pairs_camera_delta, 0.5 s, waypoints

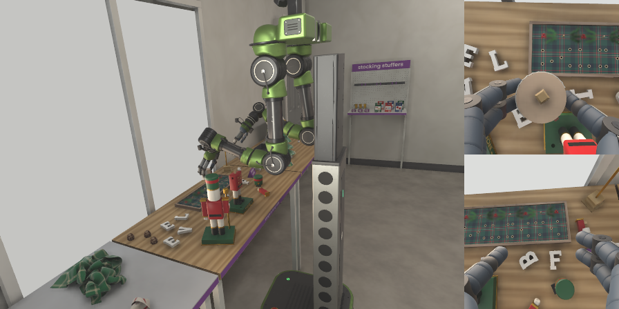R 31 -77 1772, -44 74 50, 45 -30 84, 82, tips 0 -50 145, 12 49 146, -12 49 146. L -135 91 1518, -27 84 46, 54 -26 80, 44, tips 0 31 145, 12 -30 146, -12 -31 147. Base. Camera 1597, -9 -95 -30

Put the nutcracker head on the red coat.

R: position x=+0 y=+0 z=-1 rotation rx=+0.1 ry=+0.0 rz=+0.0 grip=+1 thumb thumb_x=+0 thumb_y=-1 thumb_z=+0 index index_x=+0 index_y=+0 index_z=+0 middle middle_x=+0 middle_y=+0 middle_z=+0 | L: position x=+109 y=-57 z=-7 rotation rx=+8.6 ry=+21.2 rz=+10.2 grip=-15 thumb thumb_x=+0 thumb_y=-12 thumb_z=-2 index index_x=+0 index_y=+8 index_z=-1 middle middle_x=+0 middle_y=+11 middle_z=-2
